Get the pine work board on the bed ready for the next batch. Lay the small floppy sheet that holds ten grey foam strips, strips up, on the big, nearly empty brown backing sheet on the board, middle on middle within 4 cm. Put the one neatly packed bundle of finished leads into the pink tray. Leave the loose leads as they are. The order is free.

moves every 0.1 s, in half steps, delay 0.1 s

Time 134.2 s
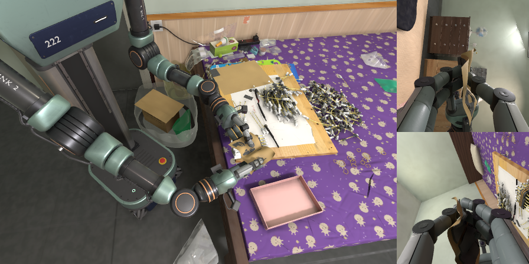C554 R546631318587500550483594529000t500493647i512505647m488505648e429602323 L542631334549508413504400493000t500510647i512494648m488494648e450620432

Lt500487495i500506496m500508496
hold
hold
Rt500515492i500491495m500489494
Rt500501497i500504499m500502498
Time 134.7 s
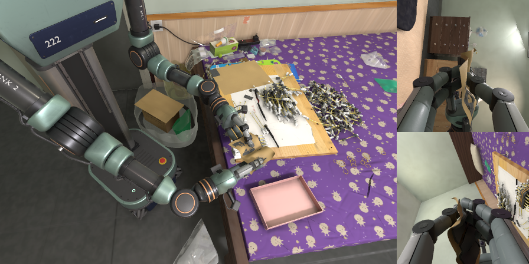C554 R546631318587500550483594529000t500493647i512505647m488505648e429602323 L542631334549508413504400493000t500508647i512493648m488493648e450620432

Rt500483499i500519500m500518499
Rt500478499i500521500m500524499
Rt500475499i500522500m500522500
Rt500486499i500513500m500512500
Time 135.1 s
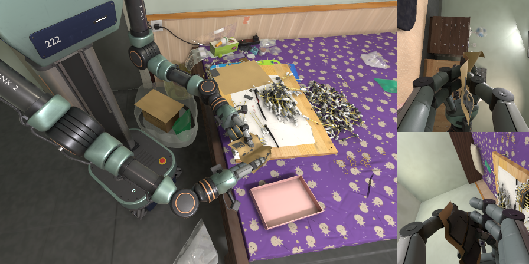C554 R546631318587500550483594529028t500476646i512521646m488522646e429602323 L542631334549508413504400493000t500508647i512493648m488493648e450620432

Rt500495500
hold
hold
Rt500501500
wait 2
R499498501486500492500 L498508496
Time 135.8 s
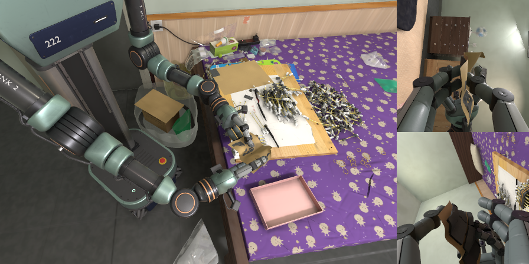C554 R546631318587500550483594529045t500468645i512531646m488530646e429602323 L542631334549508413504400493000t500508647i512493648m488493648e450620432

R500498503473500485500 L496516490
R500498503466500481500 L491518483
R501498501464500480500 L485512481
R501498501467500480500 L481502485
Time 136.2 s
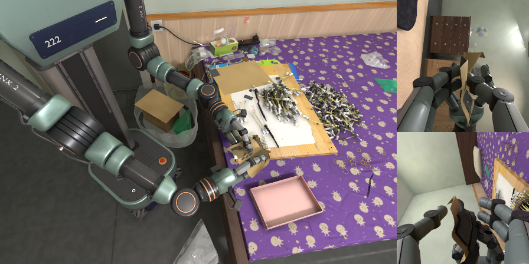C554 R546631319587501550493599511045t500468645i512531646m488530646e429601323 L541634331549508413504400493000t500508647i512493648m488493648e449620430

R500498503471500484500 L479494493
R500498503487500493500 L484484502
R500498503501500501500 L492474506
R500498503514500508500 L496468507
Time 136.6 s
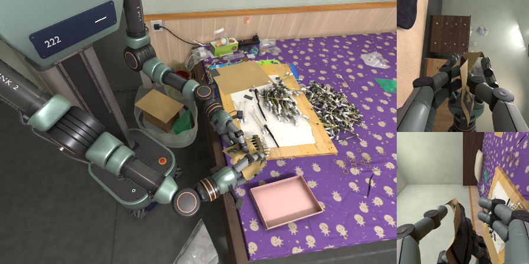C554 R547631319587500550502600496045t500468645i512531646m488530646e430601323 L538632330550508414504400493000t500508647i512493648m488493648e446619428

R500498503522500512500 L496468510
R500498503529500516500 L499466507
R500498503533500518500 L502466504
R500500503533500518500 L504466496
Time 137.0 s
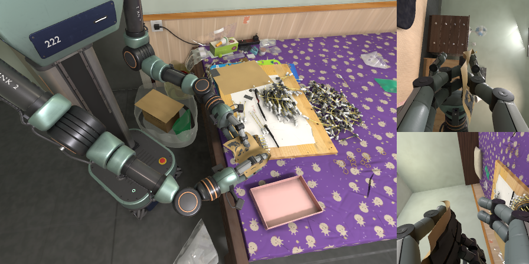C554 R547631319587500550491598516045t500468645i512531646m488530646e431600323 L538625332550508414504400493000t500508647i512493648m488493648e445619429

R501500501533500518500 L507468493
R501498501530500518500 L508470488
R502498504526500516500 L508472488
R502498504520500511500 L508478488
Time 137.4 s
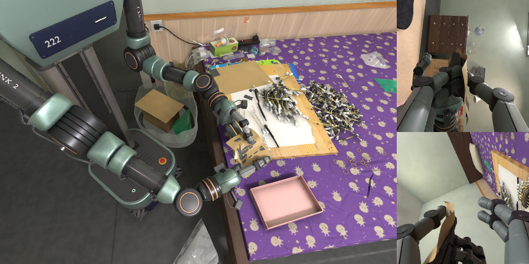C554 R548632319587500550479591536045t500468645i512531646m488530646e432599322 L540619329550508414504400493000t500508647i512493648m488493648e446619427

R500498503514500508500 L508482491
R499496501507500504500
hold
Rt500501500
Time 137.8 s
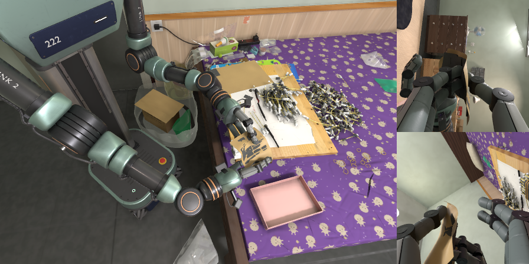C554 R548632320587500550475587543045t500468645i512531646m488530646e432599322 L541618328549508413504400493000t500508647i512493648m488493648e448619425

R499498501500500500500
R499498501
Rt500501501
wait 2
R496496502489500495500 L493504510
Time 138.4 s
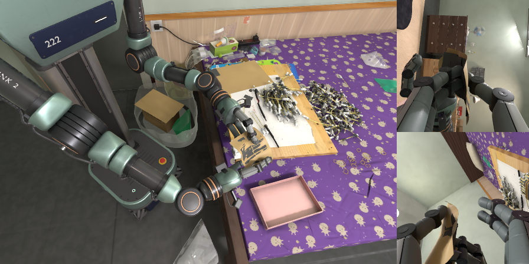C554 R549632320587500550475587543044t500469646i512531646m488530646e432598322 L541618328549508413504400493000t500508647i512493648m488493648e448619425

R496496502477500486500 L488512519
R499498501470500482500 L484522526
R499496501467500480500t500500499 L484528529
R497496500466500481500 L487532529
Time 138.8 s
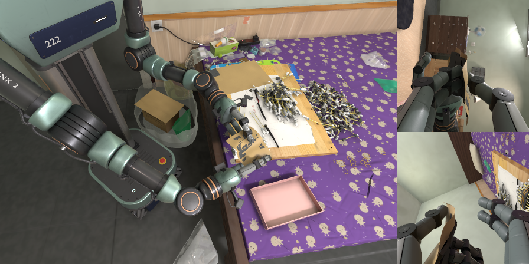C554 R549632320587500550484595528044t500469646i512531646m488530646e432599322 L539621332550508413504400493000t500508647i512493648m488493648e446619429

R497498500467500482500 L488532527
R497498500470500482500 L491528524
R497496500474500484500 L496526521
R499498501484500490500 L499514513
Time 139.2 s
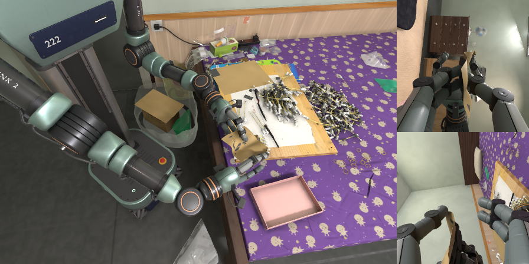C554 R548632320587500550497600505044t500469645i512531646m488530646e432598322 L537628337549508413504400493000t500508647i512493648m488493648e444620435

R499498501
hold
hold
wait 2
R485498483 L500498508507498496500
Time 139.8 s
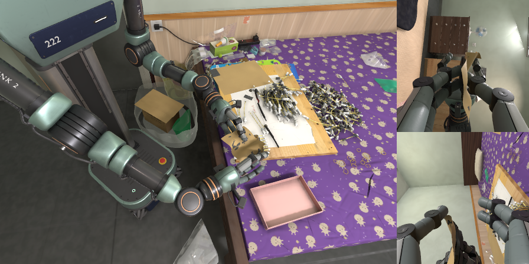C554 R549632320587500550499600501044t500469645i512531646m488530646e432598322 L537629338549508413504400493000t500508647i512493648m488493648e444620437

R472496462 L503498517515494490500
R456496442 L505500524521492487500
R447496433499502501500 L505500530525490485500
R438496435496506507500 L509500537528490482500
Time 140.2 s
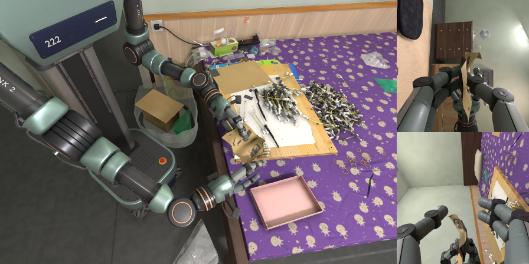C554 R543632311587501550499600501044t500469645i512531646m488530646e429600320 L538629342554514417498402482000t500508647i512493648m488493648e443619438

R432494446495510511500 L510500542529490481500
R427494461493512516500 L511500544531492482500
R423494471491516519500 L510502545531492482500
R422492478489518520500 L511502546531494482500
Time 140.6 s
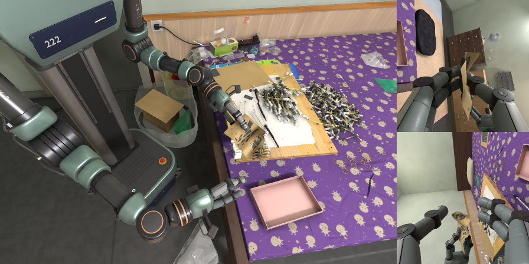C554 R527632300590513541487599496044t500469645i512531646m488530646e410612322 L541630352562525425486410459000t500508647i512493648m488493648e441619443

R415492479491520524500 L511502552534494482500
R412492482491522527500 L513502556535494484500
R412492482491522527500 L513504559535494484500
R416490484492520526500 L514504563535494484500
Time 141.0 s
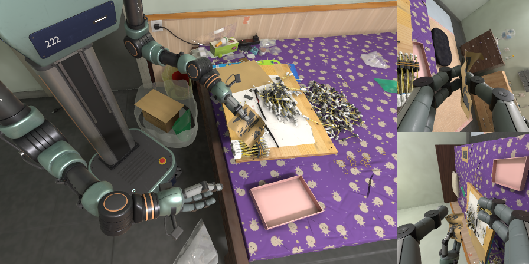C554 R511631296591531528470595492044t500469645i512531646m488530646e397617327 L544631362567533434479423440000t500508647i512493648m488493648e442618449

R422492483495520526500 L514504566536494482500
R433494486495518523500 L516504568536496482500
R449496490496514518500 L516506570536498485500
R469496495499508510500 L516504573535498486500
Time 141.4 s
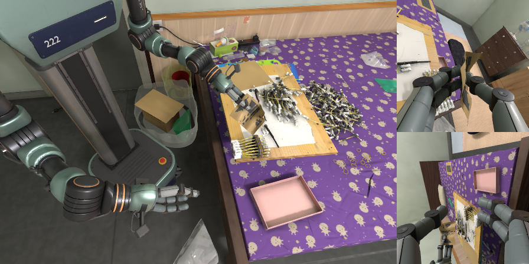C554 R495630292587548513452588494044t500469645i512531646m488530646e381619330 L547633377574541446472446421000t500508647i512493648m488493648e446615463

L517506577538498486500
L517506577538498486500
L516506576536498488500
L516508579536500488500
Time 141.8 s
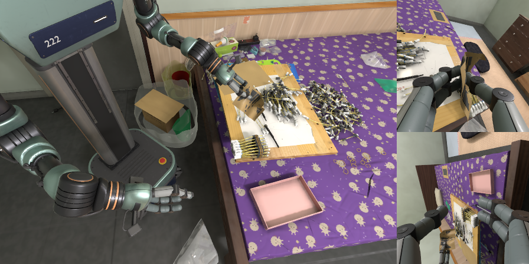C554 R493630291586550512450587495044t500469645i512531646m488530646e380619329 L551635394578547459469472409000t500508647i512493648m488493648e454608478

L516508579536500488500
L517508580538500489500
R497498500 L516508579538502489500
L517508580538502489500
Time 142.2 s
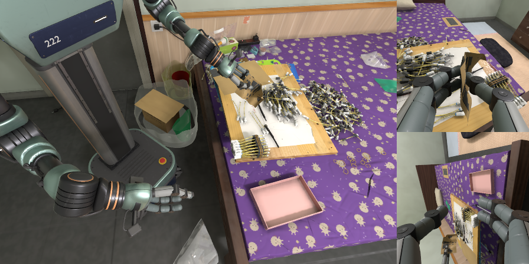C554 R493630291586550512451587495044t500469645i512531646m488530646e380619329 L555637410582550471466499406000t500508647i512493648m488493648e463595492

L516510579539502491500
L515510577539500491500
L515512575538502492500
L515512575538502492500
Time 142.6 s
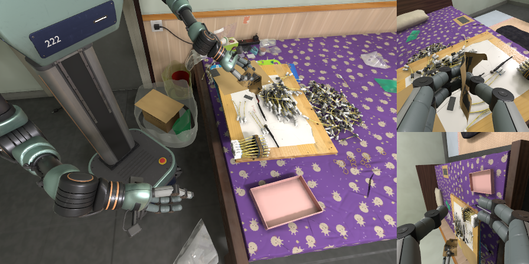C554 R493630291586550512451587495044t500469645i512531646m488530646e380619329 L559639427584551483466527410000t500508647i512493648m488493648e471582501

L515512575539502493500
L512514572538500495500
L510514568540502496500
L509514563540502496500
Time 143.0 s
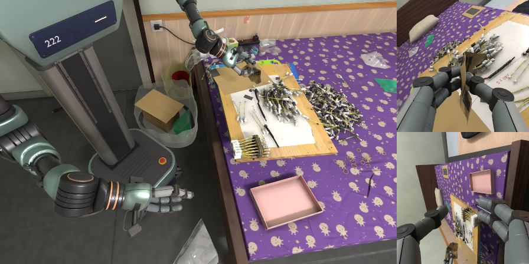C554 R493630291586550512451587494044t500469645i512531646m488530646e380619329 L562643442586551496466552422000t500508647i512493648m488493648e477574504

L510514562540502496500
L508516558540500496500
L507518556540500499500
L504518551538500500500
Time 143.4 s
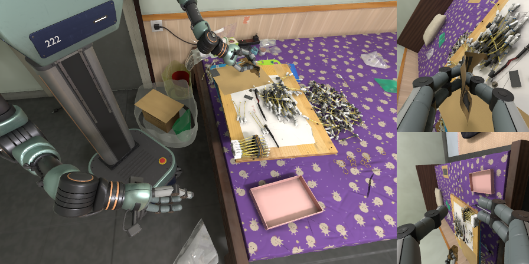C554 R493630291586550512451587494044t500469645i512531646m488530646e380619329 L564647455587549509466572440000t500508647i512493648m488493648e475575504

L505516547538502500500
L504520542540500502500
L504522542540500502500
L501526542540500502500
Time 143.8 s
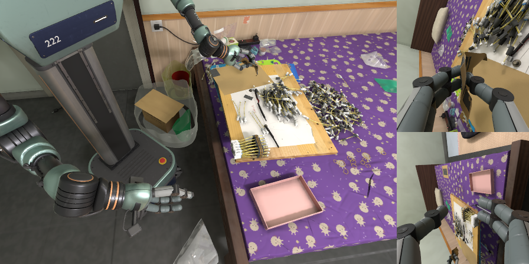C554 R493630291586550512451587495044t500469645i512531646m488530646e380619329 L565650463586546520465584459000t500508647i512493648m488493648e472579502

L500534544540500502500
L498544542533498503500
L494552538524498504500
L492554528514500502500
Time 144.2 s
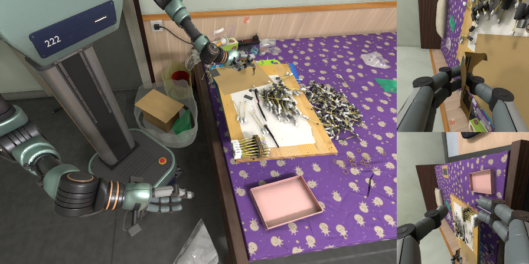C554 R493630291586550512451587495044t500469645i512531646m488530646e380619329 L566660473585541532463591483000t500508647i512493648m488493648e464592495

L489552517
L490542507
L492532500
L493518499
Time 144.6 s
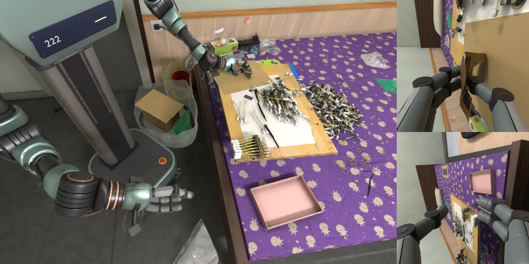C554 R493630291586550512451587495044t500469645i512531646m488530646e380619329 L564669475585541533462591485000t500508647i512493648m488493648e460598490

hold
hold
hold
L497498500497500506500t500491496i500506497m500507497
L497498500495500514500t500499497i500500498m500500498
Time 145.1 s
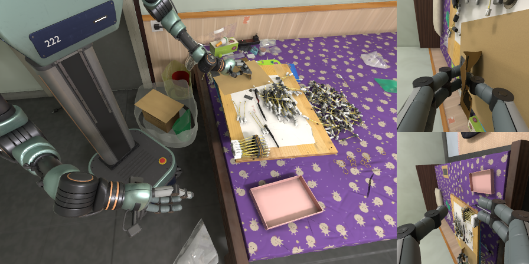C554 R493630291586550512451587495044t500469645i512531646m488530646e380619329 L564671475585541533462591485000t500508647i512493648m488493648e459599489

L494496497489500526500t500506499i500494499m500494499
L491498497487500534500t500508499i500492499m500492499
L487500496485500539500t500508500i500492500m500492500
L487504496485500539500t500504500i500496500m500495500
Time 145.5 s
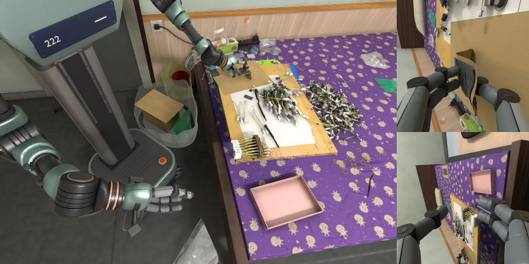C554 R493630291586550512451587495044t500469645i512531646m488530646e380619329 L562671475573562529443579477012t500515646i512486646m488486646e467589497

L490504496485500539500m500498500
L491506497485500539500
L493506499485500539500
L496506499485498539500
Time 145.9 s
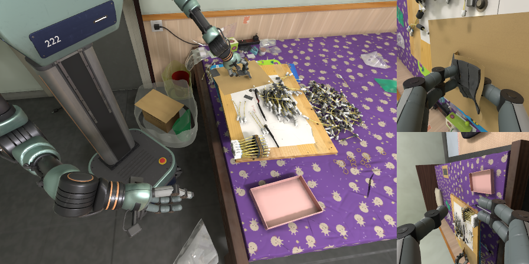C554 R493630291586550512451587495044t500469645i512531646m488530646e380619329 L560673474554582521424558471015t500517646i512484646m488484646e477579501

L499506499485498539500
L500506500485498539500
L503506503484500537500i500500501
L503504503484500537500
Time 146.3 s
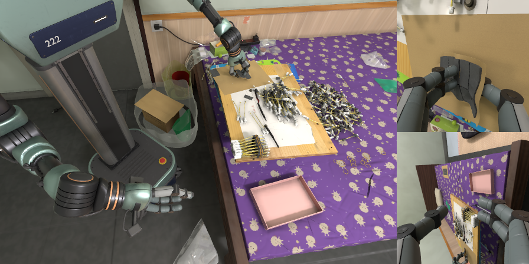C554 R493630291586550512451587495044t500469645i512531646m488530646e380619329 L560675474530595512412532466015t500517646i512484646m488484646e485576499

L503504503487500534500
L500504500488500530500
L499504499491500521500
L499500499495500514500m500501500
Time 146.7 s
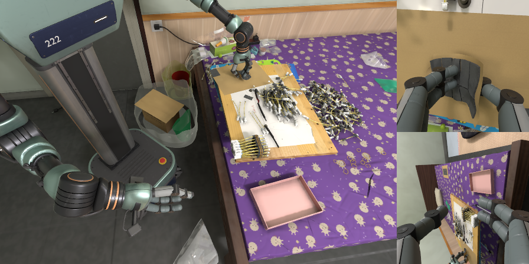C554 R493630292586550512451587495044t500469645i512531646m488530646e380619329 L560677474509599504407510464015t500517646i512485647m488484646e488580494

L499498499496500507500
hold
L499498501500500500500t500499499
hold
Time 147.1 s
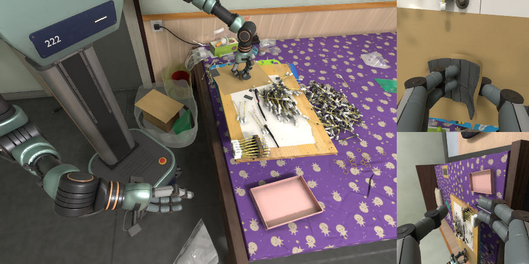C554 R493630291586550512451587494044t500469645i512531646m488530646e380619329 L560677474506600502407506464014t500516645i512485647m488485646e489581493

Li500499499
Lt500504500
Lt500506502i500499500m500500501
Lt500506501
Lt500507501
Lt500507501
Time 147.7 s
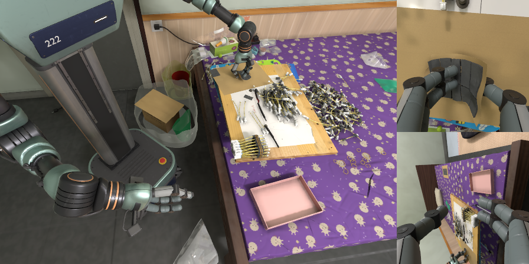C554 R493630291586550512451587494044t500469645i512531646m488530646e380619329 L560677474506600502407506464021t500523646i512484646m488485647e489582493

Lt500507501
Lt500507501
Lt500507501
Lt500507501
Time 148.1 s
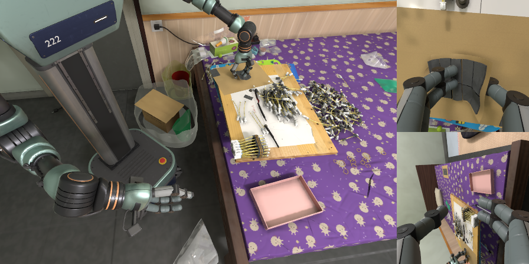C554 R493630291586550512451587495044t500469645i512531646m488530646e380619329 L560677474506600502407506464029t500531648i512484647m488485647e489582493

Lt500507501
Lt500507500
Lt500507500
Lt500507500
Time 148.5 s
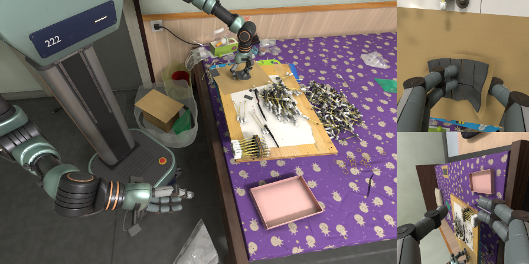C554 R493630291586550512451587495044t500469645i512531646m488530646e380619329 L560677474506600502407506463038t500540648i512484647m488485647e489582493

Lt500507500
Lt500506500
L499498499t500505500
L497496497t500504500
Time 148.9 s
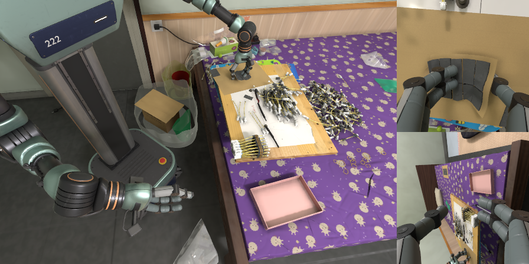C554 R493630291586550512451587495044t500469645i512531646m488530646e380619329 L560677474506600502407506463046t500548648i512484647m488485647e489582493

Lt500504500
Lt500503500
Lt500503500
hold
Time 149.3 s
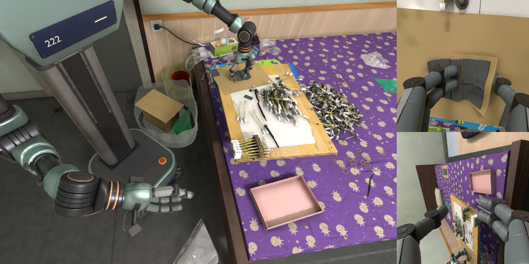C554 R493630292586550512451587494044t500469645i512531646m488530646e380619329 L560677474506600502407506463050t500552648i512484647m488485647e489581493

Lt500502500
Lt500502500
Lt500502500
Lt500502500
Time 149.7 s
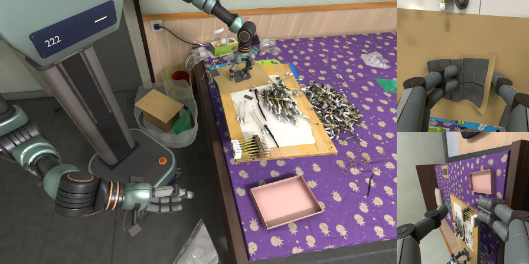C554 R493630291586550512451587494044t500469645i512531646m488530646e380619329 L560677474506600502407506463053t500554649i512484647m488485647e489581493

Lt500502500
Lt500502500
Lt500502500
R497490500e503492500 L499490499t500502500e500496497
R497476500e503478500 L499476499t500502500e500482497
R497460500e503464500 L499460501t500502500e501464499
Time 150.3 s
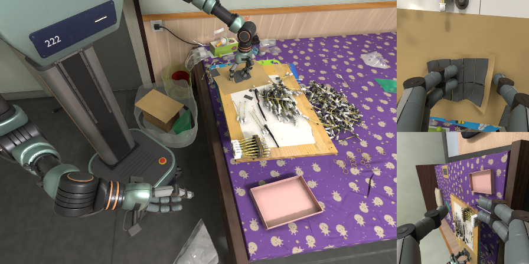C554 R493630292586550512450587495044t500469645i512531646m488530646e380619329 L560676474506600502407506463056t500557649i512484647m488485647e489581493

R497450500e504456498 L496448502t500502500e502450504
R497444500e504454496 L497442500t500502500e503444506
R497450500e503456497 L499448499t500502500e501452501
R499452499e504456498 L499452499t500502500e501456499
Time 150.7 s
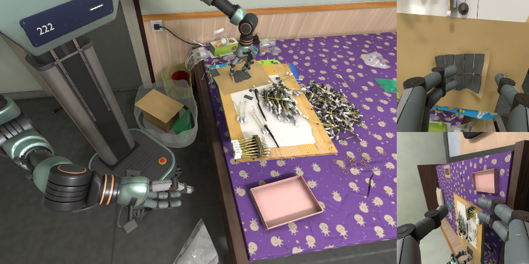C554 R493619292586550512451587494044t500469645i512531646m488530646e380608329 L560665474506600502407506464059t500560649i512484647m488485647e490569494

R499458499e503458500 L497456500t500502500e500460497
R497456500e503456500 L497456500t500502500e500460497
R497456500e500456500 L497454500t500502500e500458497
R497460500e501456501 L497458500t500503500e498462496
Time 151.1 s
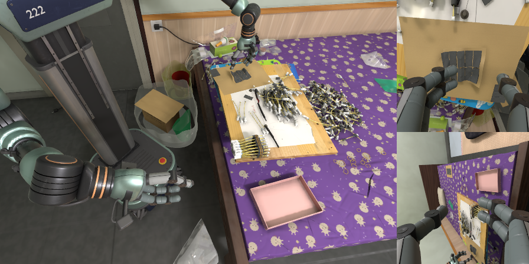C554 R494611291586550512450587494044t500469645i512531646m488530646e380602329 L560658474506600502407506464061t500563649i512484647m488485647e490562494

R497472500e500460503 L497470500e497476492
Lt500503500
Lt500504499
Lt500504499
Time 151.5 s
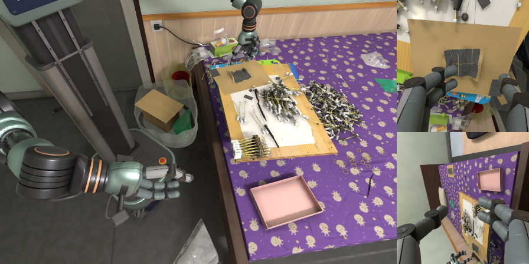C554 R493606292586550512450587494044t500469645i512531646m488530646e380594330 L560652474506600502407506463065t500567648i512484647m488485647e489557493

R497496500500500500500 Lt500505499
Lt500504499
L502498504t500504499
L509506517503500497500t500505498
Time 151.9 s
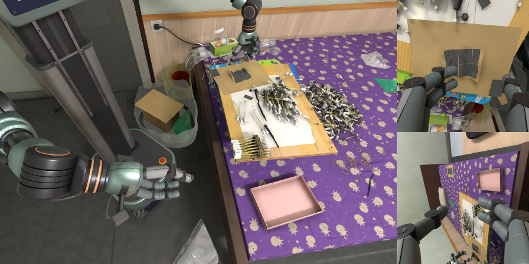C554 R493605292586550512450587495044t500469645i512531646m488530646e380594330 L560652474506600502407506463070t500572647i512484647m488485647e489557493

L518518534503500494500t500505498
R499498499 L524534545503500491500t500505498
L525546549503500491500
L519552541504500490500t500504499
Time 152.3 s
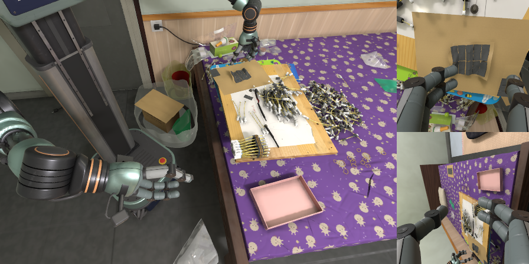C554 R493605292586550512450587494044t500469645i512531646m488530646e380594329 L564656480509600504407510464076t500577645i512484647m488485647e489560490

L509552531504500490500t500502499
L495546520504500493500
L482538510503500494500t500501499
L475534506t500500499
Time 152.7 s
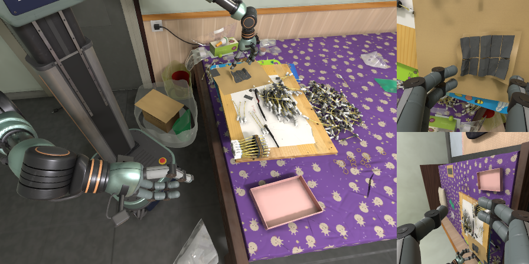C554 R494605292586550512450587494044t500469645i512531646m488530646e380594329 L566668487515599506408516464079t500580644i512484647m488485647e490568482

L473530505
L476520505
L479514502t500497502
hold
